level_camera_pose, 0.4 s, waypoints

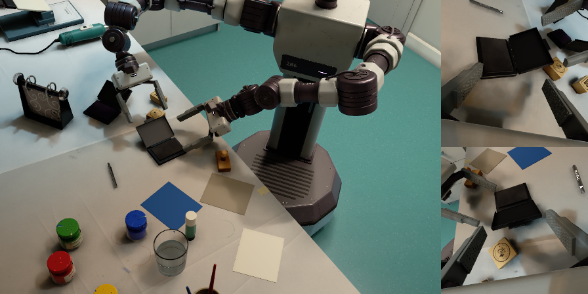R -152 924 992, 44 64 -63, -83 2 -55, 104. L -38 960 950, -83 54 -10, -21 -14 97, 104. Camera 1755, 5 73 68, 100 -7 0
R462731498544564437417502445104 L491740488417554490479486597104

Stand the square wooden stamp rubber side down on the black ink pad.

R464728504523580445403512478064 L502730491417555489478486597104
